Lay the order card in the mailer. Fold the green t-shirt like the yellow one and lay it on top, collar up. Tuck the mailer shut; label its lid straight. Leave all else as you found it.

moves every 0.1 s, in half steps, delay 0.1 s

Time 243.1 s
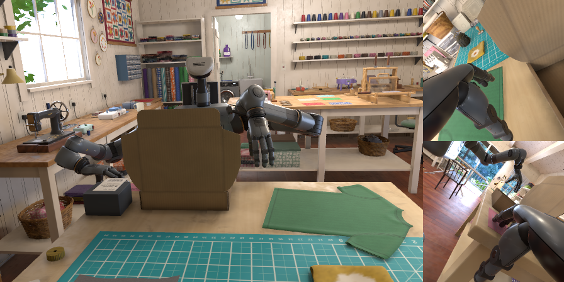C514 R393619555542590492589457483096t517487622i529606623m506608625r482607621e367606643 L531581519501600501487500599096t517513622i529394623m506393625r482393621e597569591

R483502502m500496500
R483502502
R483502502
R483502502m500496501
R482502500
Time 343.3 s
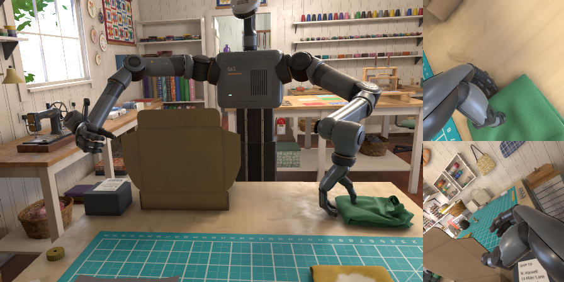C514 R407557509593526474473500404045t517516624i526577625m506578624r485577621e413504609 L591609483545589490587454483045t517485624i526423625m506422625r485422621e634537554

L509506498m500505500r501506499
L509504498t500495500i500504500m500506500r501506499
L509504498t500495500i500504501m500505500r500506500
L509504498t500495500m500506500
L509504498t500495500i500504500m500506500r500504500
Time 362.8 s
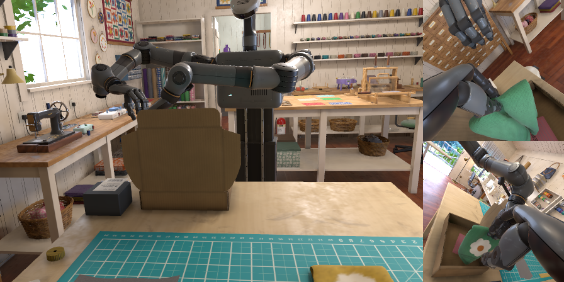C514 R427544551527593477581465452045t517516624i526577625m506578624r485577621e416487651 L450560525505600498596494473000t516463625i524448625m506448626r487453621e556517538

R539498511483482523500 L502500499501500504500
R541500507486482523500 L501498502501500504500
R542500503486484523500e505508514 L501498502502500506500
R547502502484484522500 L502498499502500506500
R548504498483484523500 L502500499501500504500
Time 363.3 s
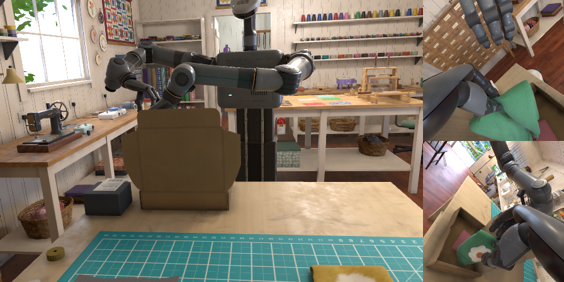C514 R437544553511593466593479470045t517516624i526577625m506578624r485577621e418488657 L450560525500600500596499473000t516463625i524447625m506448626r487453621e559518537

R550508496486482523500 L501498502501500504500
R547506493486484520500 L501498502501500504500
R543506494487486519500 L502498499501500504500
R533504495489488515500 L502500499501500504500
R524502497491492511500
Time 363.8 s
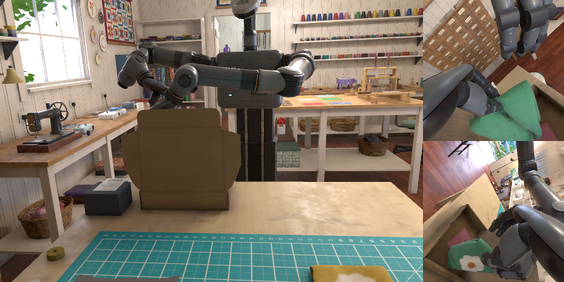C514 R449545551498589454599495486045t517516624i526577625m506578624r485577621e418488658 L450560525496600501596504473000t516463625i524447625m506448626r487453621e561520536

R514502498
hold
hold
hold
hold
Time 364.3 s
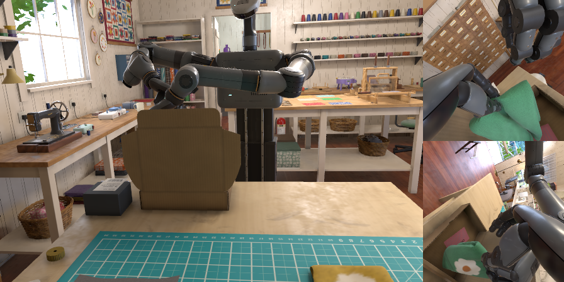C514 R452546551495586450599499490045t517516624i526577625m506578624r485577621e418487658 L450560525495600501596505473000t516463625i524447625m506448626r487453621e561520536

hold
hold
hold
hold
hold
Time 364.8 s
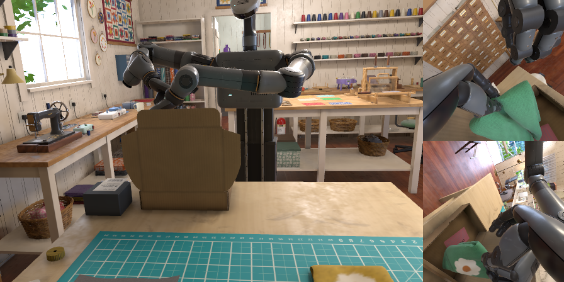C514 R452546551496587450599499490045t517516624i526577625m506578624r485577621e418487658 L450560525495600501596505473000t516463625i524447625m506448626r487453621e561520536

hold
hold
hold
hold
hold
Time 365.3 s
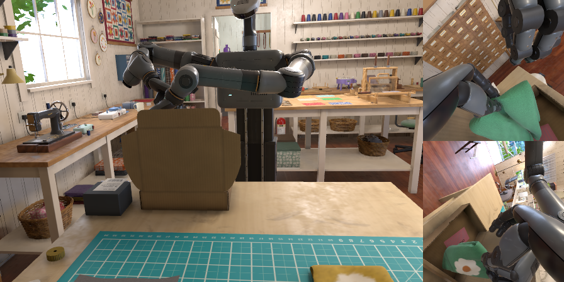C514 R452546551496587450599499490045t517516624i526577625m506578624r485577621e418487658 L450560525495600501596505473000t516463625i524447625m506448626r487453621e561520536

hold
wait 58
R500506497t500496500i500504500m500503500r500504500
R501514492
R502522487501500502500t500497500
R502528485
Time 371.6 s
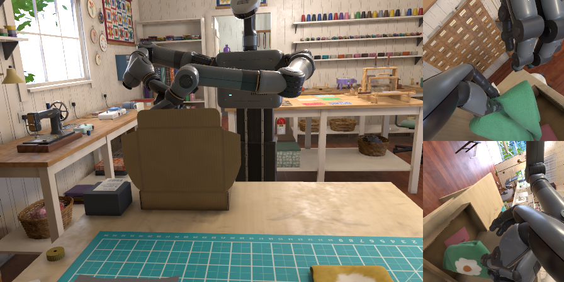C514 R452548549495587450599499490051t517513624i527580625m506580624r484581621e418487657 L450560525495600501596505473000t516463625i524447625m506448626r487453621e561520536

R503530482
R503530482
R501530483
R502530485
R504530483
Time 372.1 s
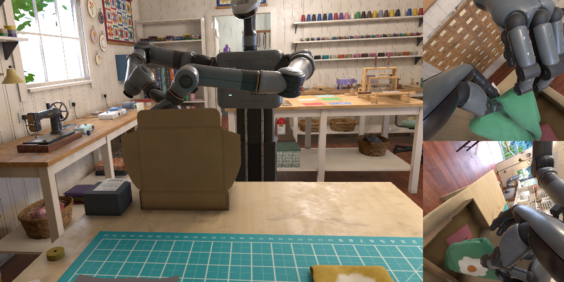C514 R452556545495587451600500490051t517513624i527581625m506581624r484581621e415487649 L450560525495600501596505473000t516463625i524447625m506448626r487453621e561520536

R503528482
R501526483
R502526487500498500500
R502520490
R502512493
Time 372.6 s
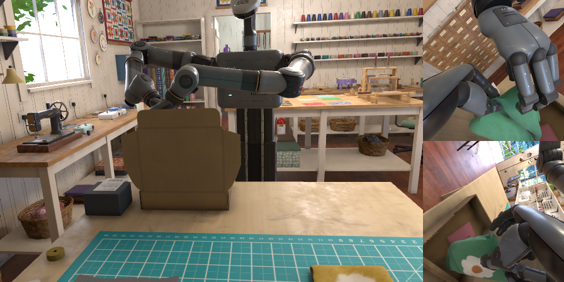C514 R453563540496587451600500491051t517513624i527581625m506581624r484581621e413488642 L450560525495600501596505473000t516463625i524447625m506448626r487453621e561520536

R502506496
hold
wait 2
Rt500506500i500495500m500495500r500495500
hold
Ri500495500r500495500
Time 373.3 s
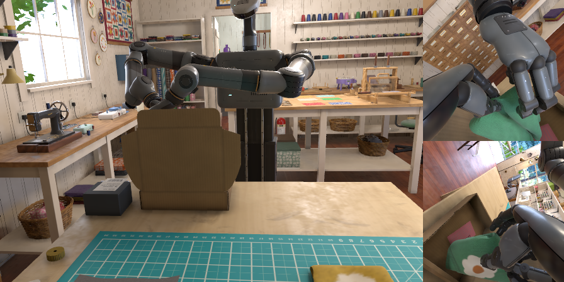C514 R453565539495587451600500491050t517514624i527580625m506580624r484580621e413488640 L450560525495600501596505473000t516463625i524447625m506448626r487453621e561520536

Rt500504500i499494500m500496500r500494500
Rt500504500i499494500m500496500r500494500
Ri499494500m500496500r501494500
Rt500504500i499494500m500496500r501494500
Rt500504500i499494500m500496501r501494500
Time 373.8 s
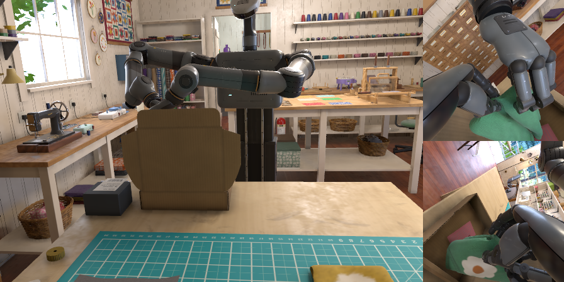C514 R453565539495587451600500491034t517521624i526571625m506572624r485571621e413488640 L450560525495600501596505473000t516463625i524447625m506448626r487453621e561520536

Rt500504500i499494500m500496501r501494500
Rt500504500i499494500m500495500r501494500
Rt500505500i499493500m500494500r501494500
Rt500505500i499493500m500494500r501494500
Rt500505500i499493500m500494500r501494499
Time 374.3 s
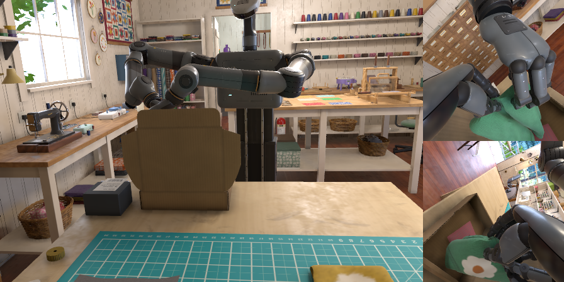C514 R453565539495587451600500491020t517526624i525561625m506565625r486562621e413488640 L450560525495600501596505473000t516463625i524447625m506448626r487453621e561520536

Rt500505500i499493500m500494500r501494499
Rt500505500i499492499m500494499r501494500
Rt500505500i499492499m500494500
Rt500506499m500494499r500495500
Rt500508499m500494499r501494499
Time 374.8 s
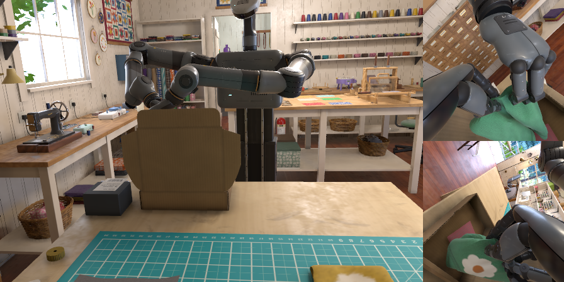C514 R453565539495587451600500491007t517531624i524552625m506557625r487553622e413488640 L450560525495600501596505473000t516463625i524447625m506448626r487453621e561520536

Rt500504499i500498499m500494499
Rm500494500
Rm500494500
Rt501514497i500494498m500498498
Rt502521495i499491497m500497497
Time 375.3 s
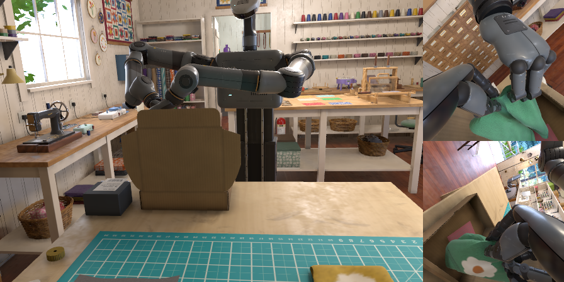C514 R453565539496587451600500491005t516529625i524549624m506551626r487549621e413488640 L450560525495600501596505473000t516463625i524447626m506448626r487453621e561520536

Rt503527492i499488495m500495496
hold
hold
hold
hold
hold
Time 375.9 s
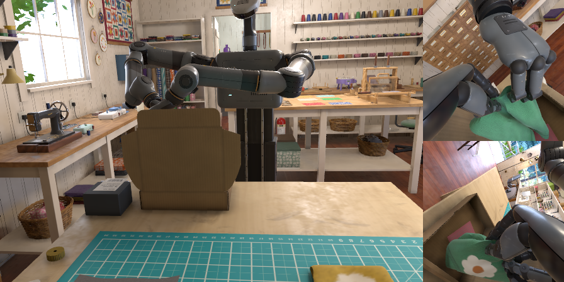C514 R453565539495587451600500491003t516532625i524550625m506553626r487549621e413488640 L450560525495600501596505473000t516463625i524447626m506448626r487453621e561520536

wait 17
R498496501 L500500500497500503500
R498492501 L500500500494498502500
R500488503503502500500 L502500499491498502500
R501486502 L501498502489498502500
R500486503503500500500 L501498502487496503500
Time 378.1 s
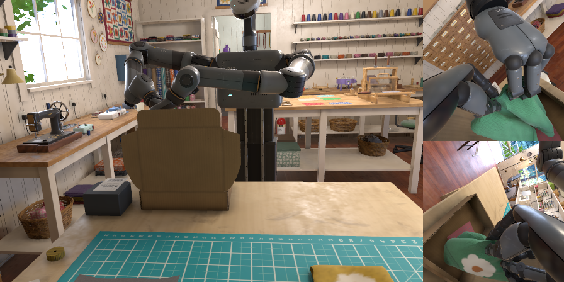C514 R453563540495587452600500490003t516532625i524550625m506553626r487549621e413488641 L450560525494600496596505474000t516463625i524447625m506448626r487453621e562521536

R500486503504500499500 L501500502487496503500
R498486501 L502500499487498503500
R498486501503500500500 L500500500488498505500
R500488503 L500500500491498502500
R501492502503500500500 L502502499494498502500
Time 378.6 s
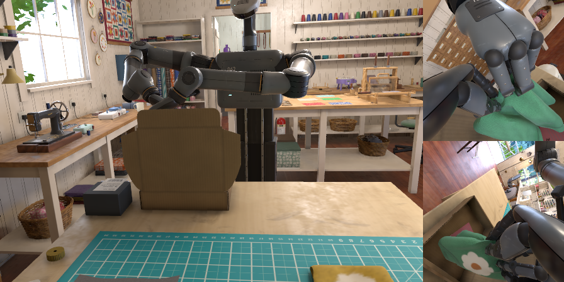C514 R453559540495589454600500490003t516532625i524550625m506553626r487549621e413487641 L450560525491598485597506476000t516463625i524447625m506448626r487453621e565521535

R501496502 L502500499
hold
hold
hold
hold
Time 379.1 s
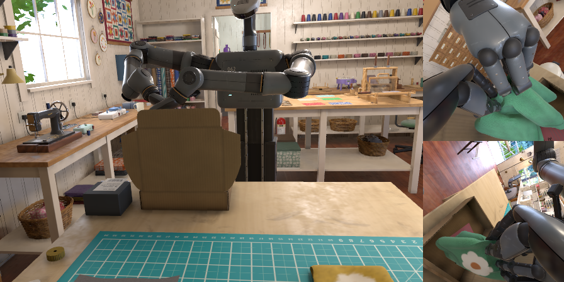C514 R453559540495589455600500490003t516532625i524550625m506553626r487549621e413487641 L450560525490598483597506477000t516463625i524447625m506448626r487453621e566521535

hold
hold
hold
hold
hold
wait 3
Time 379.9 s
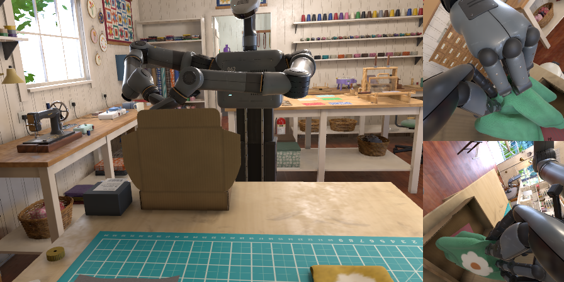C514 R453559540495589455600500490003t516532625i524550625m506553626r487549621e413487641 L450560525490598483597506477000t516463625i524447625m506448626r487453621e566521535

hold
hold
hold
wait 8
R500496500498500504500 L502500499500500503500
R499496498498500507500 L500500497501500504500
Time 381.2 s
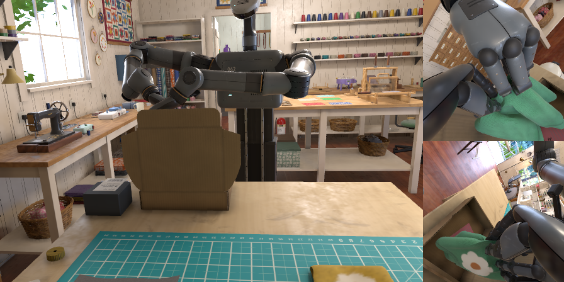C514 R453559540495589455600500490003t516532625i524550625m506553626r487549621e413487641 L450560525490598483597506477000t516463625i524447625m506448626r487453621e566521535

R500494497501500510500 L499500496501500507500
R500492497501500513500 L499502496501500510500
R499492496500500516500 L499502496502500511500
R500494497500500516500 L500500494503500513500
R500494497499500514500 L500500494503500513500
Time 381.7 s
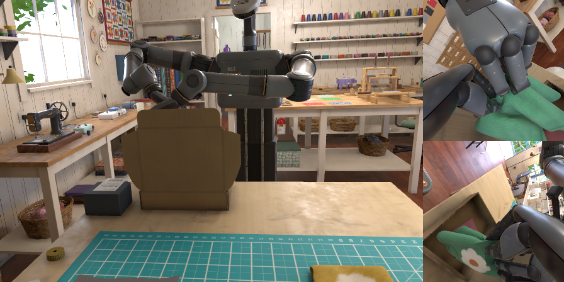C514 R452558539485588455599512490003t516532625i524549625m506553626r487549621e413487640 L449560524482597485596514477000t516463625i524447625m506448626r487453621e569524535

R499492496499500514500 L499502496502502511500
R497492497500500516500 L499502496502502511500
R497494497502500514500 L498502494504500510500
R500494497501500513500 L498502494504500510500
R500494497499500511500 L499502496501500510500
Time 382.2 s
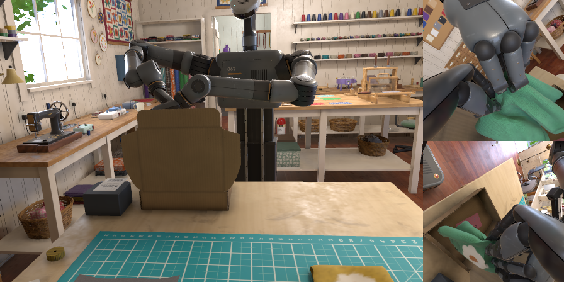C514 R451556538475586455597524491003t515532625i524549624m506553626r487549621e413486638 L449559523472595487594524477000t516463624i524447625m506447626r487453621e572528535

R499494498499500511500 L500502497501500507500
L500502497501500504500
R500496500500500503500 L500502497500500503500
hold
hold
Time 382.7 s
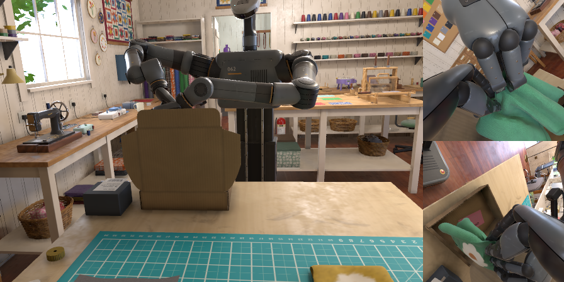C514 R450556537468584455595531491003t515532625i524549624m506553626r487549621e413485636 L448559522466593488592530477000t516463624i524447625m506447626r487453621e573530535

hold
hold
hold
hold
hold
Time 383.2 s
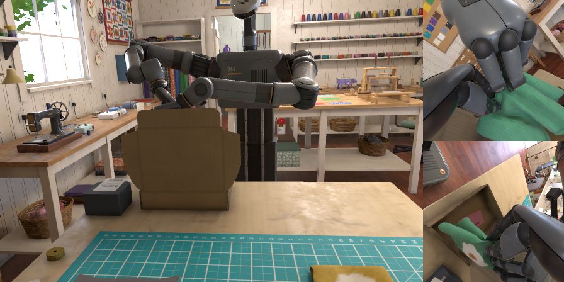C514 R450556537468584455595531491003t515532625i524549624m506553626r487549621e413485636 L448559522466593488592531477000t516463624i524447625m506447626r487453621e573530535

hold
hold
hold
hold
hold
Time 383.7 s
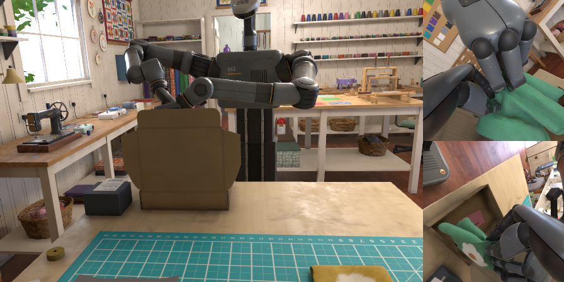C514 R450556537468584455595531491003t515532625i524549624m506553626r487549621e413485636 L448559522466593488592531477000t516463624i524447625m506447626r487453621e573530535

hold
hold
R500504500 L499510496
R499514496 L496518493
R495522491 L494526490e494502502
R492528491t504525491 L491532489e490504504
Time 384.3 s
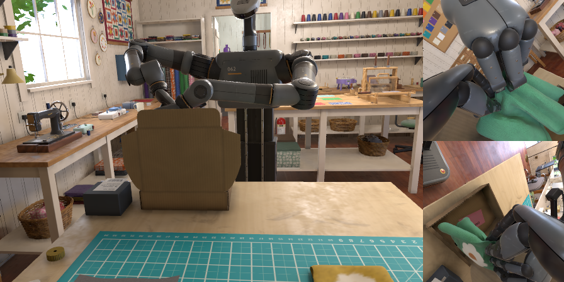C514 R450558536468583455595531491003t515532625i524549624m506553626r487549621e413486635 L448561521466593488592531477000t516463624i524447625m506447626r487453621e573531535

R490532495e499498487 L491536489500498500500e490510506
R493532498 L493536495
R504528502 L504532499500500500500
R517528507 L515528502
R527522506 L525522502
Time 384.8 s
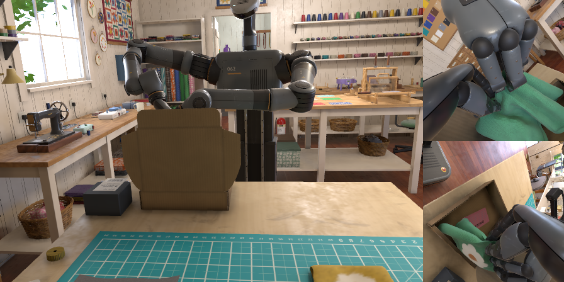C514 R449566535468584455595531491002t515532625i524549624m506553626r487549621e413486631 L447570520467594489593530478000t516463624i524447625m506447626r487453621e571533537

R532518506 L531518502501500502500
R533516508 L534516502503500500500
R533514508 L532514504
R532514506 L532512504
R534516505 L533514501502502499500
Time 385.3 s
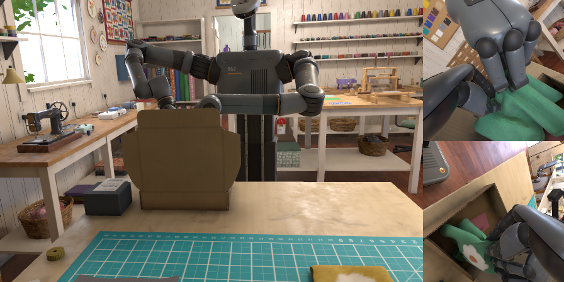C514 R456571536468583455595531491002t515532625i524549624m506553626r487549621e413486627 L454574521466594490592531478000t516463624i524447625m506447626r487453621e579537537

R532518504500500497500 L531516499
R534518502 L531516499
R534518502500502497500 L531516499502500499500
R534518502500500497500 L531514499504500499500
R531518502500500497500 L533514498
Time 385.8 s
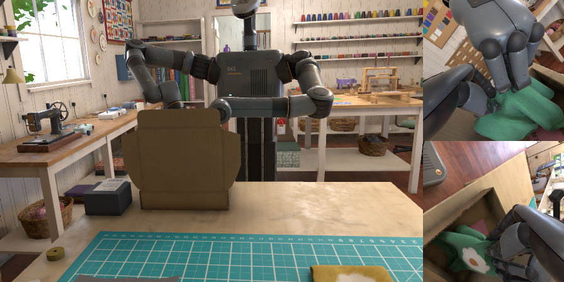C514 R466576537469584455595529490002t515532625i524549624m506553626r487549621e413487621 L463578521467594492593531478000t516463624i524447625m506447626r487453621e587539537

R531518502500500497500 L531516499502502499500
R531518502500500497500e508496469 L531516499502502499500
R530518501500500497500 L531516499
R530518501 L530514498503500500500
R527516500500500497500 L526512499
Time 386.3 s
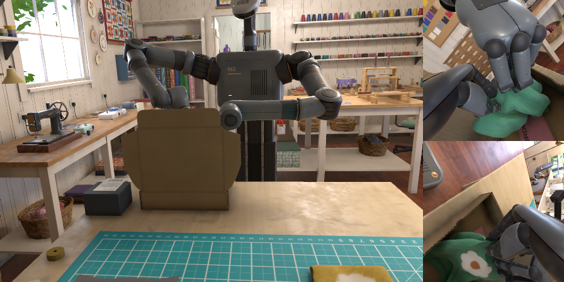C514 R474581537472585455596527490002t515532625i524549624m506553626r487549621e414487613 L471583521467594494593531478000t516463624i524447625m506447626r487453621e594540538

R520510501 L521510500502502499500
R513508502 L514506501502502499500
R507504502 L506502500
hold
L500500500
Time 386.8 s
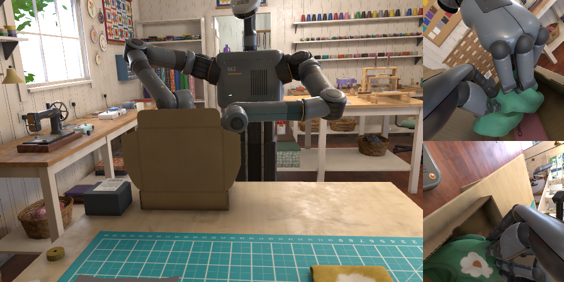C514 R478584537472585455596526491002t515532625i524549624m506553626r487549621e416487608 L475585521468594496592531478000t516463624i524447625m506447626r487453621e598541539

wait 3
R506504500 L506504500
R513508499500502497500 L513508499
R520512498500500494500 L520512496502500499500
R524516497500500494500 L524516495
R526518496500500494500 L526518496502500499500
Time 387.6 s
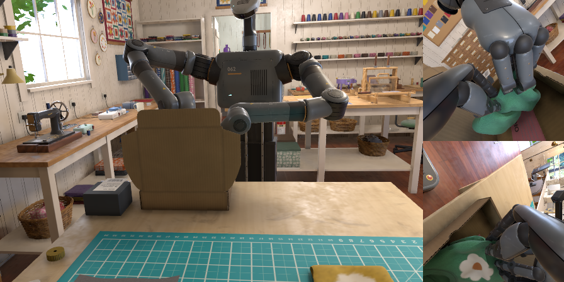C514 R481586536475586456597524490002t515532625i524549624m506553626r487549621e416488606 L478587521468595496593530478000t516463624i524447625m506447626r487453621e600541539

R524518497500500494500 L527518498e520496501
R524516497500500494500 L526516496502500499500
R523518499500500494500 L524516497503502497500
R523520499500500494500 L523518499502502496500
R520522498501502492500 L521520497
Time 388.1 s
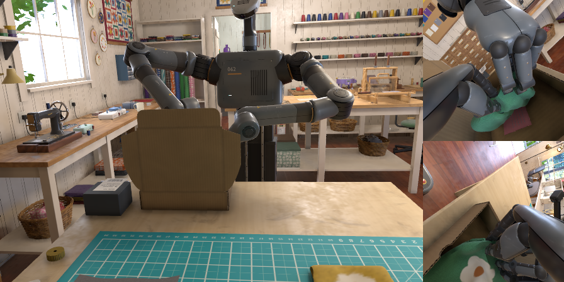C514 R487591536479587456598519490002t515532625i524549624m506553626r487549621e418491599 L485591520469595498593529478000t516463624i524447625m506447626r487453621e605541540

R519522497501500492500 L520522498502500496500
R517524498501500492500 L517524498500500494500
R517526498501500492500 L516526500499500493500
R514526498501500492500 L516526500499500493500
R513524499502500490500 L514524498500500494500
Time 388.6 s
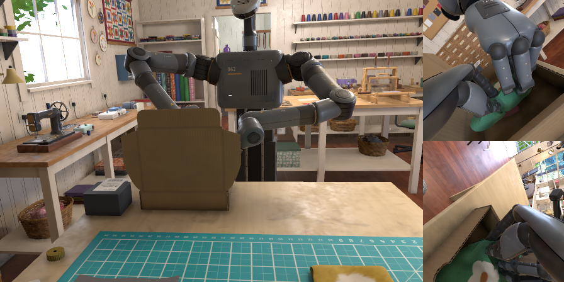C514 R493598535485589457599511490002t515532625i524549625m506553626r487549621e419497595 L490598520474597498594525477000t516463624i524447625m506447626r487453621e607542541

R510522499501500492500 L511522498500500494500
R507518499499500493500 L508518501500500494500
R506514500500500494500 L506512500499500496500
hold
hold
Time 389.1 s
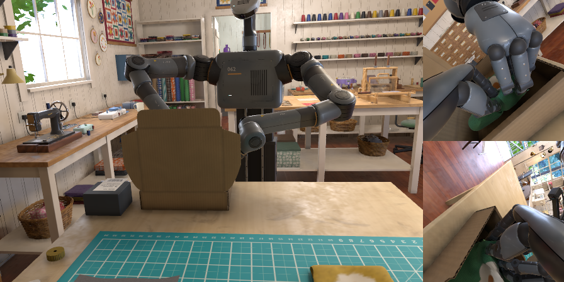C514 R495603535491591459599505490002t515532625i524549625m506553626r487549621e418505595 L493603520478598498595521477000t516463624i524447625m506447626r487453621e608543542

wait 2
R500500500t503524492i499488495r500499500 L500502500i499513495
R497502500t503517495i500495498m500499498r500505501 L497502500t502486495i500506497m500502497r500494501
R496502501t502502498i501511502m500509499r499515501 L496502501t501501498i501491500m500490499r499489501
R496502501t501492499i502519500m500515499r498517500 L496502501t501512499i502484499m500484498r498477502
R496502501t501491499i502521500m500514499r499513499 L496502501t501515500i502483500m500485499r499484500
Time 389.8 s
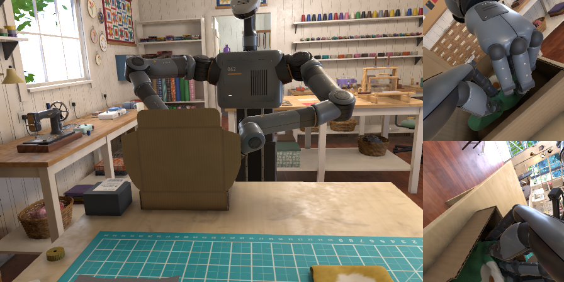C514 R495603535491591458599505490005t515532624i524551625m506556625r487554622e418506596 L492603520478598498595521477001t516462624i524445625m506444626r487447621e607543542

Rt501490500i502516498m500510500r499509499 L496500501t500514500i501488499r499490499
R497498500t500496500i501507499m500504500 Lt500506500i500496500r500496499
Rt500499500i500501500 L498498501t500501500m500499500
R498496501 L500496500
R500494500i500499500 L500494500m500501500
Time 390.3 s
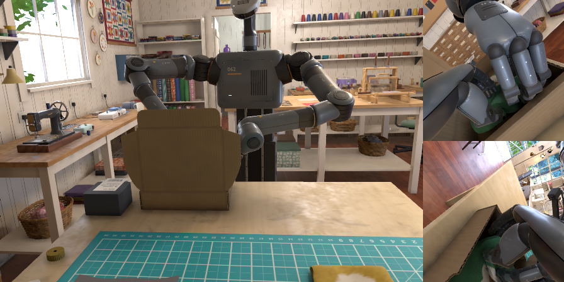C514 R494603535491591458599505490031t517523623i526571625m506570624r485570621e417507597 L491603520478598498595521477031t517477623i526429625m506429625r485430621e606543541

R500490500 L500490500
R501486502 L501484502
R501480502 L503478500
R504474502 L504472499
R504468502 L506468498
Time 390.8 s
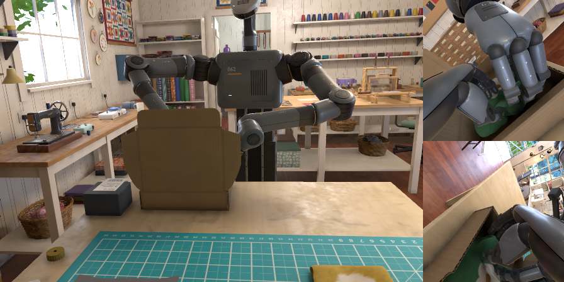C514 R494600535491591458599505490030t517523623i526570625m506570624r485570621e417504598 L492601520478598498595521477030t517476624i526430625m506430625r485430621e607542541

R502464506 L509464498
R500460506 L510460496
R497460505 L510460496
R494462505 L510462496
R491464505 L511462498
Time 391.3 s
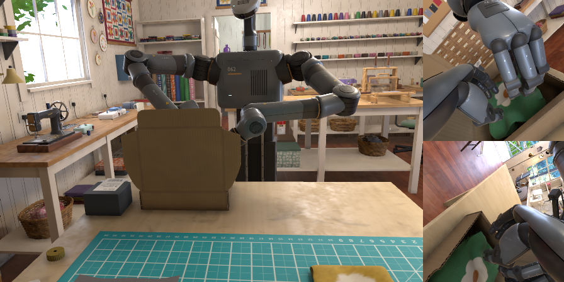C514 R494590536491590458599505490030t517523623i526570625m506570624r485570621e416498601 L494590519478598498595521477030t517476624i526430625m506430625r485430621e610538540

R488468505 L513468497
R490476504 L510476496
R494488502 L506488498
hold
hold
